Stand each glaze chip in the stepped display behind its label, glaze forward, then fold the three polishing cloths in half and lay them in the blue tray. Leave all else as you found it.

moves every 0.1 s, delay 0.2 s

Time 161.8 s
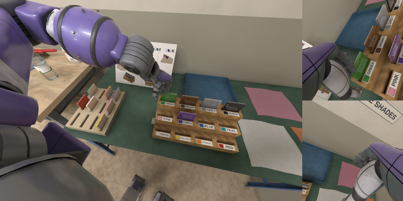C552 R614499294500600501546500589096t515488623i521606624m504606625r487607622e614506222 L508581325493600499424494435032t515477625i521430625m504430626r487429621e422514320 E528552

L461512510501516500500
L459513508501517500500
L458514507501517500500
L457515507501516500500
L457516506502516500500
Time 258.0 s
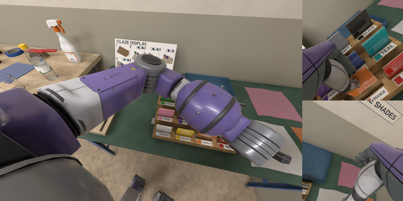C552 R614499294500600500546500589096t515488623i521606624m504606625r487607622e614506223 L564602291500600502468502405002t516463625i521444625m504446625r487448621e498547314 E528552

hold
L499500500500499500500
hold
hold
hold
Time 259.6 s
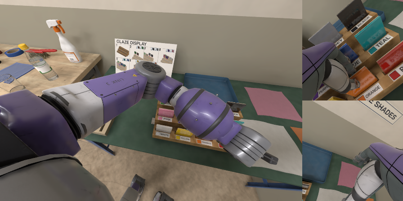C552 R614499294500600500546500589096t515488623i521606624m504606625r487607622e614506223 L565609290500600499469499405002t516463625i521444625m504446625r487448622e497551312 E528552

L500505500
L500505500
L500505500
L500505500
L500504500
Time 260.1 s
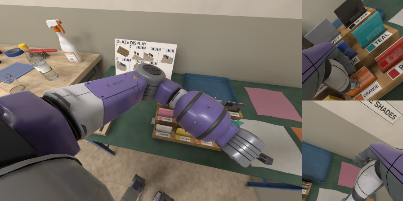C552 R614499294500600500546500589096t515488623i521606624m504606625r487607622e614506223 L565612290500600499469499405002t516463625i521444625m504446625r487448622e497553312 E528552

hold
hold
L500502499t499484494i499510496m501505498
L499502498t499495498i500503499m500502499r500501500
L499501497t500501500i500499500m500499500r500499500
L499501497t500501500i500499500r500498500
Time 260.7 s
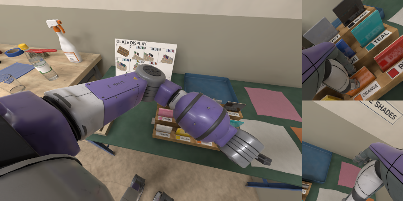C552 R614499294500600500546500589096t515488623i521606624m504606625r487607622e614506223 L565613290500600500469500405003t516463625i521444625m504446625r487448621e497554312 E528552

Lt500501500i500498500m500498500r500497500
L500500499t500502500i500498500m500497500r500497500
Lt500505500i500495500m500493500r500493500
Lt500504500i500494500r500492500
Li500497500m500496500r500494500
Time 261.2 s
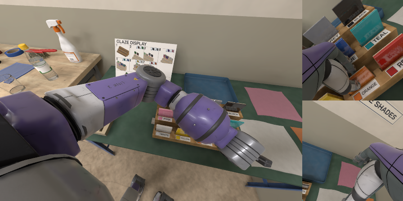C552 R614499294500600500546500589096t515488623i521606624m504606625r487607622e614506223 L564613289500600499469499405009t516466625i521441626m504443625r487444622e497554311 E528552

Lt499500500
L500499500i500501500
L500493500e502493502
L500486500
L500479499
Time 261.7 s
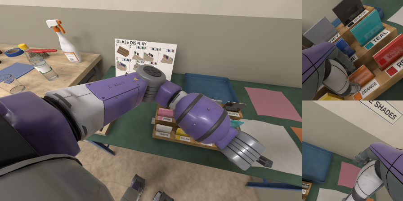C552 R614499294500600500546500589096t515488623i521606624m504606625r487607622e614506223 L564612289500600499469499405016t515469625i521437626m504438625r487437622e497554311 E528552

L500472499
L500466501500501500500
L500462504500503500500t500502499i500498499m500498500r500498500e501472508
L501460508501505500500t500508499i500493499m500493500r500492500e499463510
L502461510500506500500t500513500i500487500m500487500r501489500e495459510
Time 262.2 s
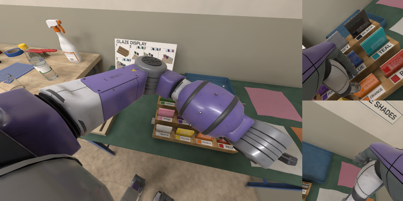C552 R614499294500600500546500589096t515488623i521606624m504606625r487607622e614506223 L564597289500600499467500405016t515469625i521438626m504438625r487437622e498547313 E528552

L502464510500506500500t500513500i500487500m500487500r500488500e493466508
L502468510500506500500t500509500r500491500e492476506
L502472508500505500500i500496500r500495500
L501477507500504500500
L501483505500503500500
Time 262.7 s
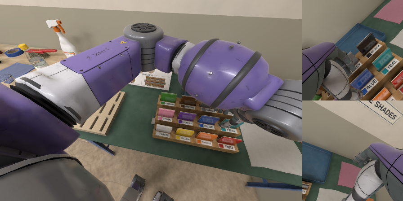C552 R614500294500600500546500589096t515488623i521606624m504606625r487607622e614506223 L565578295500600500457500410045t515483624i521423625m504423625r487423622e495529318 E528552

L501487504500503500500
L500492503
L500498501
hold
hold
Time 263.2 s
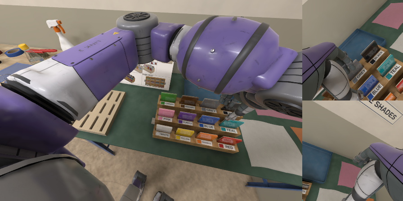C552 R614500294500600500546500589096t515488623i521606624m504606625r487607622e614506223 L566570297500600500453500412047t515484624i521422625m504422625r488422622e493525320 E528552

hold
hold
B500499500
B501497501
B502493502
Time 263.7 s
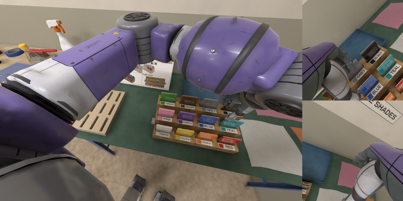C552 R614500294500600500546500589096t515488623i521606624m504606625r487607622e614506223 L566571297500600500453500412047t515484624i521422625m504422625r488422622e493525320 E528552

B503490503
B503486503
B504483504
B505480505
B506478506
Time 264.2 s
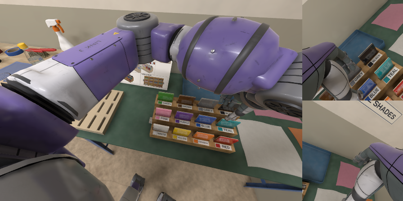C552 R614499294500600500546500589096t515488623i521606624m504606625r487607622e613506222 L566571297501600500453500412047t515484624i521422625m504422625r488422622e492525320 E528552

B507475507
B508472508
B508470508
B509467508
B509467508
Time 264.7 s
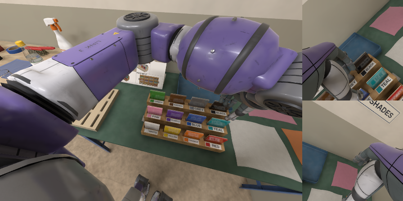C552 R614499294500600500546500589096t515488623i521606624m504606625r487607622e613506222 L566571297501600500453500412047t515484624i521422625m504422625r488422622e492525320 E528552

B509465509
L500500500 B510464510
B510463510
B510463510
B510461510
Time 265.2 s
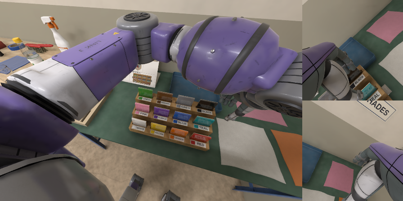C552 R614500294500600500546500589096t515488623i521606624m504606625r487607622e612506223 L566571297500600500453500412047t515484624i521422625m504422625r488422622e491525320 E528552

B510462510
B510462510
B510463510
B510464509
B510465509
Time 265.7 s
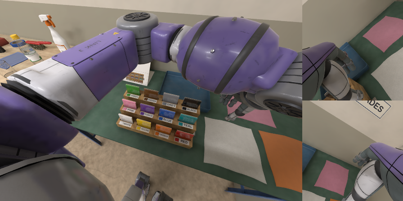C552 R614500294500600500546500589096t515488623i521606624m504606625r487607622e612506223 L566571297500600500453500412047t515484624i521422625m504422625r488422622e491525320 E528552

B509466509
B508468509
B508470508
B508472507
B507474506
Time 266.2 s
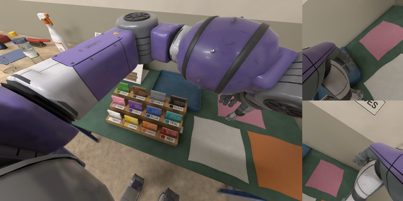C552 R614500294500600500546500589096t515488623i521606624m504606625r487607622e612506223 L566571297500600500453500412047t515484624i521422625m504422625r488422622e491525320 E528552

B506477506
B505480506
B504484505
B504487503
B503489502
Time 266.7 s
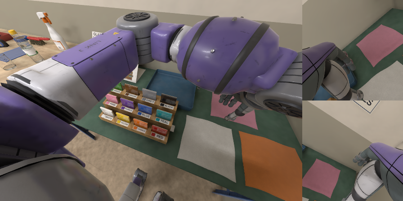C552 R614500294500600500546500589096t515488623i521606624m504606625r487607622e613506223 L566571297500600500453500412047t515484624i521422625m504422625r488422622e492525320 E528552

B502493502
B501496501
hold
hold
hold
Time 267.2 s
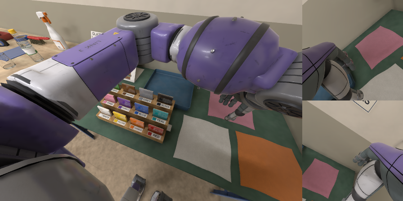C552 R614500294500600500546500589096t515488623i521606624m504606625r487607622e614506223 L566571297500600500453500412047t515484624i521422625m504422625r488422622e492525320 E528552

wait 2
E492500
E469502
E436504
E404507
E383508
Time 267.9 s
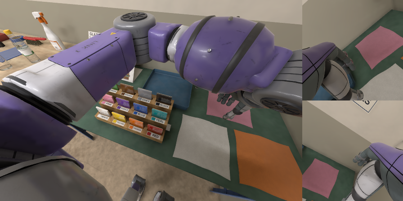C552 R612500298500600500543500590096t515488623i521606624m504606625r487607622e615506227 L563571299500600500456500410047t515484624i521422625m504422625r488422622e489525319 E526552

E381508
E395507
E425505
hold
hold
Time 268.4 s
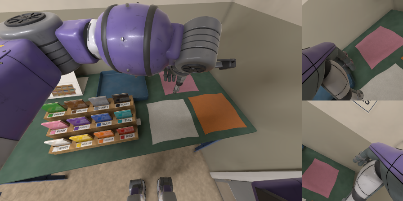C554 R558499349500600500488500599096t515488623i521606624m504606625r487607622e599505290 L517570323500600500512500401047t515484624i521422625m504422625r488422622e444524301 E493554

hold
hold
hold
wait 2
R499507499t500505501i500495501m500494500r500495500e506501496 L498503499i500501500
R498516499t500511501i500489501m500489500r500489500e510503494 L496505498
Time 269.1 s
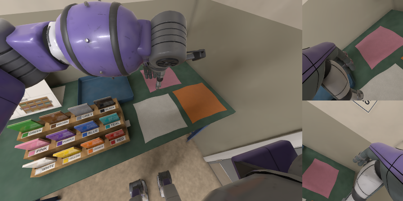C555 R541499356500600500474500597096t515488623i521606624m504606625r487607622e590505304 L504570325500600501526500403047t515484624i521422625m504422625r488422622e435524292 E485555

R497524499t500511501i500488501m500488500r500488500 L495507497500499500500
R495532498500499500500t500512500i500488500m500488500r500488500 L494510497
R495538498t500512500i500489500m500488500r500488500 L492512497500499500500t500499500
R494544497500499500500t500512500i500489500m500488500r500488500 L490514495
R493545496t500512500i500489500m500488500r500488500 L489515494500499500500
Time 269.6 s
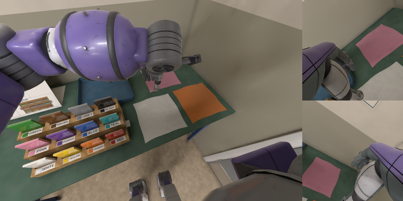C555 R540509355500600501473499596077t515500624i521592626m504593625r488593622e595509301 L502573324500600501526501404047t515484624i521423625m504422625r488422622e433526292 E485555

R493546496499499500500t500509500i500496500m500498500r500495500 L488517494500498500500
R494545497t500499500m500499500 L487519494
R494546498500499500500t500502500i500498500m500497500r500498500 L486520493499498500500
R493546497t501511498i500491499m500494499 L486521493e489508495
R493546497500499500500t500501500i500498500m500498500 L486520493500498501500
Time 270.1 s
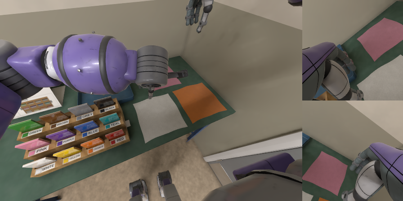C555 R536534354500600500472500596050t515515624i521580626m504581625r488580622e602520298 L496582321500600501529501404046t515484624i521423625m504422625r488422622e427531290 E485555

R494546497t500506500i500497500m500498500 L488521493r500501500
R494546497500499501500t499496500i500503500m500501500 L490522494500499500500
R494547495t500498500 L493524495500499500500
R496546492500499500500t500496500 L496525496500499500500
R498543488500499500500 L498525497500499500500
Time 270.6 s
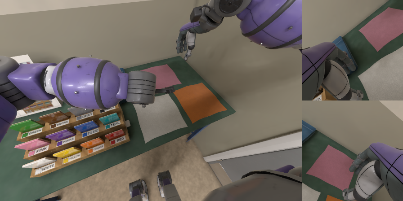C555 R533559352500600500470500595041t515520624i521575625m504577625r488578622e605529294 L489593317500600500532500405046t515483624i521423625m504422625r488422622e422537287 E485555

R500543484500499500500 L500525497e503512498
R502543482500499500500 L501525497500499500500e504511499
R502542482500499500500 L501524498e504512498
R501544481499499500500 L501524497e503514498
R501543482500498500500 L501521498e503512498
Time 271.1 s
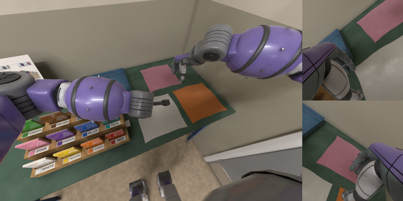C555 R532584345500600501468500595046t515517624i521577625m504578625r488578622e609536290 L488607315500600500533500406046t515483624i521423625m504422625r488423622e422545285 E485555

R502543483 L501519497e503511498
R502543484 L500517498500499500500e503509498
R502540486 L500516498
R503537489 L500514499
R503532491500499500500 L500512499
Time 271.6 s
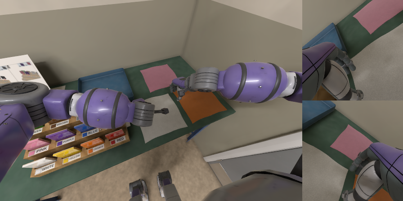C555 R533608335500600500466500594046t515516624i521577625m504578625r488578622e610543285 L488619314500600500534500406046t515483624i521423625m504422625r488423622e424551284 E485555

R502526492 L500510499
R502520494 L500508499
R501515496 L501507499
R500508498
L500501500
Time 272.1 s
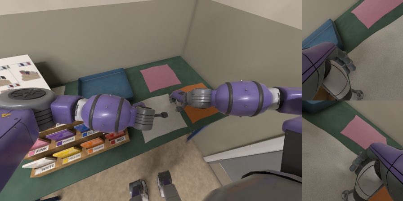C555 R534624330500600500465500594046t515516624i521577625m504578625r488578622e610549284 L488625313500600500534500406046t515483624i521423625m504422625r488423622e425555283 E485555

hold
hold
R500502500 L500502500
R500505500 L500505500
R500508500 L500507500
R500508500 L500508500
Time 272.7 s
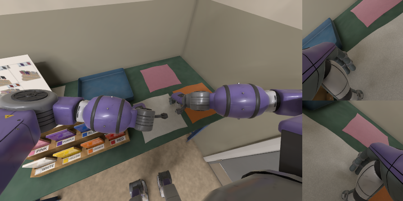C555 R534627330500600500465500594046t515516624i521577625m504578625r488578622e609550284 L489627313500600500534500406046t515483624i521423625m504422625r488423622e425556283 E485555

R500507500 L500507500
R500505500 L500505500
R500504500 L500504500
R500503500 L500504500
R500504500 L500503500
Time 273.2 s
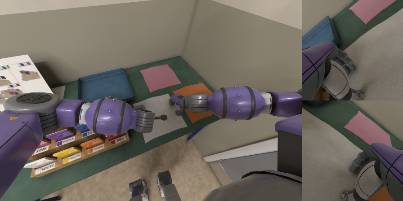C555 R534630330500600500465500594046t515516624i521577625m504578625r488578622e608552284 L489630313500600500534500406046t515483624i521423625m504422625r488423622e426558282 E485555

L500504500
R500503500m500500501 L500503500
Lm500501501
Rt500501501i500501501 L500502500t501500501
R501502499 Lm501501501
hold
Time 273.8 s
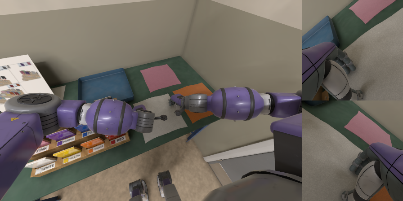C555 R534630330500600501465500594046t515515624i521577625m504576625r488578622e608553284 L489631313500600500534500406046t514484624i521423625m504422625r488423622e426558282 E485555

Rm500501501
Lt501500500
Ri500500499
L500502500
Rt501501499
Rm501501500
hold
Lt501500499
Rm500501500
R499503499501500501500
hold
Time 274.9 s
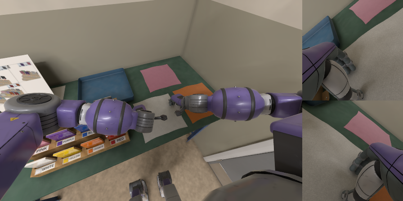C555 R534630330500600501465499594046t515517624i521577625m504577625r488578622e608553283 L488630313500600500534500406046t515484625i521423625m504423625r488423622e426558282 E485555

R501503499 Lt499500500
hold
Lm499500500
Rt501500501
R500502500
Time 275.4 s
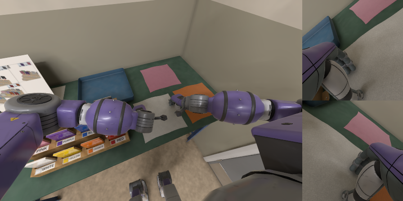C555 R534630330499600501465499594046t515517624i521577625m504578625r488578622e609557279 L488630313500600500534501406046t515484624i521423625m504423625r488423622e426558282 E485555

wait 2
Lt500500501
R500503500500500500500m500499500 L500502500m501500500
R500504500t500502500i500498500m500497500r500498500 L500503500t500498500i500502500m501502500r500502500
Rt500505499m500499500r500495500 Lt501493499i500504500r500506500
Rt501513498i500494500m500497500 Lt501486497i500507499m500504499
R501503500500500500500t502521496i500490499m500495499r500496500 Lt502481497i500509499m500506499
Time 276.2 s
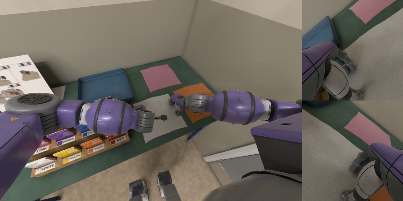C555 R534630330500600501465499594044t514517625i521577625m504576625r488577622e609558279 L489631313500600500534500406044t515483624i521424625m504423625r488424622e426558282 E485555

Rt502523495i500490498 L500504499t501482496i500510498m500508499r500503500
Rt502520495i500490498m500492498r500496500 Lm500508499r500503500
R501503499t499487503i500506501m500499501r500501500 Lt500498500i500504500m500507500r500504500
R501503499r500502500 Lt499517504i500492502m500502501r500496500
R500500500500500500500 L500500500500500500500i500491502r500495500
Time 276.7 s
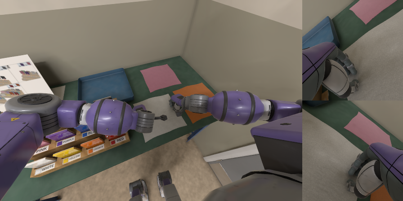C555 R534631330500600501465499594012t517540619i521564623m504572624r488570622e609558278 L488631314500600501534501406016t516462620i521436623m504426624r488431622e426558282 E485555

Rt499488502m499501501
Rt500489502 Lt499507501
Rt500489501m499502501 Lm500501501
Rt500489501m500502501 Lt500506501
Rm500501500 Lt500506501
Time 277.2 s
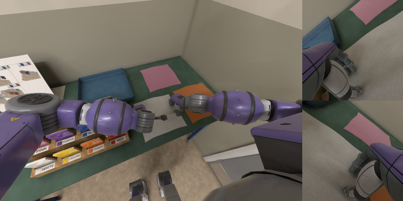C555 R534630330499600502465498594033t515525624i521573625m504572625r488573622e609558278 L488630314499600501534501406034t515476624i521427625m504427625r488426622e426558282 E485555

Rt499491501
Rm501501500
Rm501500500
Lm500500499
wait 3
L500502499
L500503499
Rt499494501 Lt501503500
hold
hold
Rt500504500i500496501m500495500r500495500 Lt500497500i500505500m500504500r500505500
Rt500506500 Lt500496500
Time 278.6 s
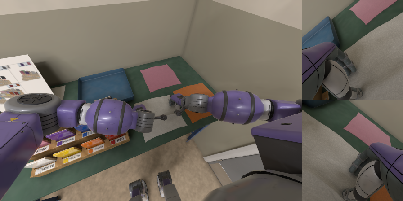C555 R534630330499600502465498594038t515520625i521573625m504573626r488573622e609558279 L488630314500600501534501406037t515479624i521427625m504427625r488426622e426558282 E485555

Rt500506500i500495500m500494500r500495500 Li500505500m500504500r500505500
Rt500506500i500493500m499494500r500494500 Lt500495500i500505500m500505500r500505500
Rt500507500i500493500m499494500r500495500 Li500505500m500505500r500505500
Rt500508499i500494500m500494500r500494500 Lt501495500i500506500m500505500r500505500
Rt500504499i500493500m500494500r500494500 Lt501494500i500506500m500505500r500505500
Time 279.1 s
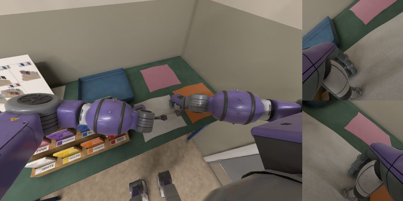C555 R534630330499600501465499594028t515523625i521566626m504565626r488566622e609558279 L489630314500600501534501406031t514478624i521433626m504431625r488433622e426558282 E485555

Rt500503499i500493500m500494500r500494500 Lt501493500i500507500m500505500r500505500
Ri500493499m500494499r500494500 Lt501499500i500508499m500505500r500505500
Ri500493499m500494499r500494500 Li500503499m500506500r500505500
Ri500494500m500494500r500494500 Lm500506500r500505500
Ri500495500r500494500 Lm500506499r500505500
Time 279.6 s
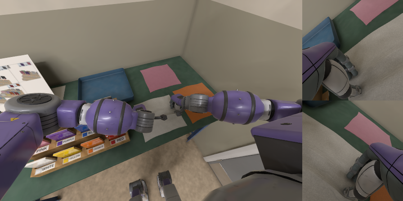C555 R534630330499600501465499594018t515523625i521555625m504556625r488557622e609558279 L488630314500600502534502406022t515475625i521438627m504438626r488441622e426558282 E485555

Ri500494499m500495500r500494500 Lt501485497i499510498m500504498r500502500
Rm500494499r500495499 Lt503472491i499516494m501508496r500501500
Rt501519496i499492497m501496498 Lt504462485i499522491m501510495
Rt503532490i498486494m501494496 Lm500508496r500502500
Rt504541483i498482490m501492495 Lm500506498
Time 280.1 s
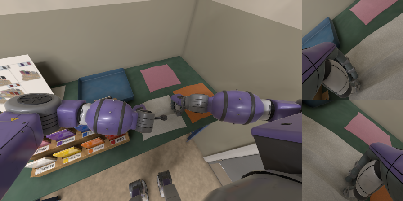C555 R534630330499600501465499594009t515523625i521547625m504548625r487548622e609558279 L488631314499600501534501406001t516462622i520447623m504444623r488446622e426558282 E485555

Rt504530486i498483491 Li497516493m500506498r500502500
Rm500493497 Lt503476489i497517493m501507498r500502500
Rt505526488i497482490 Lt503476488i498518492r500502500
R500500500t505527487m500492496 Lt505475488i502520492m500507497r500503500
Lt506474488m500508497
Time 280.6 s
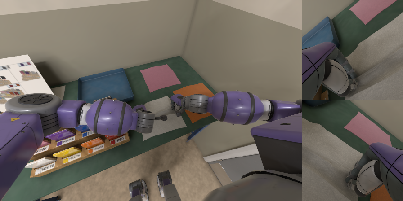C555 R534631330499600502465498594000t514540622i521545624m506545623r487547621e609558279 L489631314500600501534501406000t513460621i516446624m505447624r488448622e426559282 E485555

Li500520491
Rt505527487m500491496 Lt505473487i499520491m501508496r500502500
L500500500t505472487i498521491m500509496
hold
Rt505527486m501492495 Lt505472486i498521490r500501500
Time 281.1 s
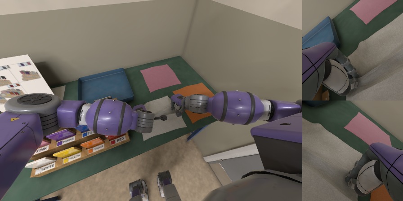C555 R534631330499600502465498594000t514541622i521546624m504545624r487547621e609558279 L488630314499600501534501406000t515460622i521447625m505448624r488452622e426558282 E485555

Lt505471486i497522490m501510496
hold
Lm502510495
Lt506470485i498524489m502511495
hold
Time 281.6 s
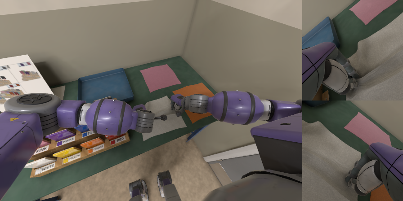C555 R534631330499600502465498594000t514541622i521546624m504544624r487547621e609558278 L488630314500600501534501406000t513460623i521448626m503448625r488453622e426558282 E485555

R500497500
R500491500t505527487 Lt506468484
R500487500500499500500t504521491i498488494m500498498r499504502 Lm501511494
R500486500500496500500t502497501i501510502m499518503r499517503
R499488497500494500500t501471503i502535503m498537502r499534502
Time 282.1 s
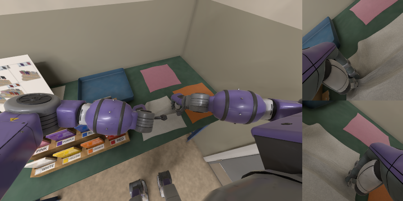C555 R534628330499600502465498594000t514542622i521546624m504544624r487547621e609557278 L488630314500600501534501406000t514460623i522448626m504449625r488453622e426558282 E485555

R498493492499494500500t501461502i501539500m498539502r500532500
R498496493499494500500t500469501i499528499m501523499r501520498 Lm497511494
R499497497499495500500t500485499i498513498m502512498r501510498
R500499499500497500500r501507498
hold
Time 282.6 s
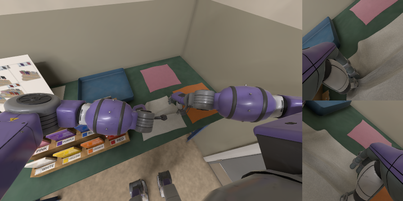C555 R533623328499600501455499589062t515507625i522585626m503584626r487583623e612553278 L488630314500600501534501406000t514460623i522448626m505449626r488453622e426558282 E485555

R500501500
hold
R500502500
R500502500
R500503500
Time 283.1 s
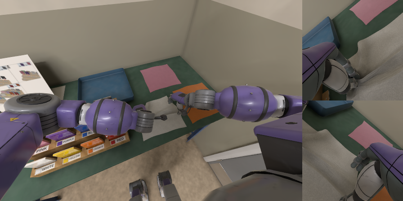C555 R533623327499600501454499589068t515505624i521588626m504588625r488589621e612552278 L488630314500600501534501406000t513460623i522449626m503449626r488453622e426558282 E485555

R499504500
R499506500
R500508500
R500509500
R500509500
